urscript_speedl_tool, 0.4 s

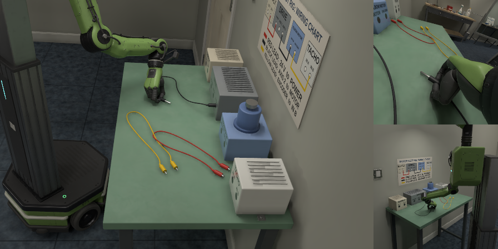R -35 862 1292, 28 96 -11, -36 0 -93, 2, tips 18 34 106, 18 58 107, 7 44 67, -10 41 59. Base. Camera 857, 5 60 80, 100 -9 0

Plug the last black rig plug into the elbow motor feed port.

speedl(in_tool([0.008, 0.001, -0.022, -0.03, 0.02, -0.01]), a=5)
rq_move(255)
set_thumb([0.005, 0.026, -0.014])
set_index([0.007, -0.021, -0.016])
set_middle([0.000, 0.003, -0.004])
set_ring([0.000, 0.002, -0.004])
set_base([0.000, 0.000, 0.000])
